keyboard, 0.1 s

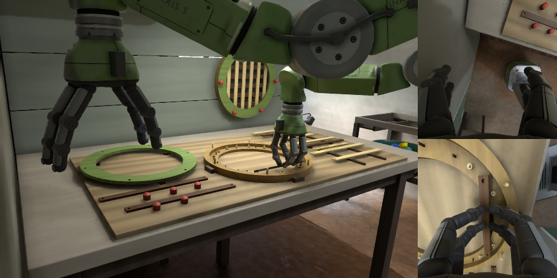R 245 305 914, 0 100 0, 52 0 -86, 4, tips 18 -11 145, 18 9 144, -18 10 145, -18 -13 146. L -144 132 441, 0 100 0, 70 0 72, 126, tips 18 74 147, 18 -74 147, -18 -74 147, -18 74 147. Base. Camera 350, 1 25 97, 100 -3 0

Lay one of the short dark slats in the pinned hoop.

R> f2 x4
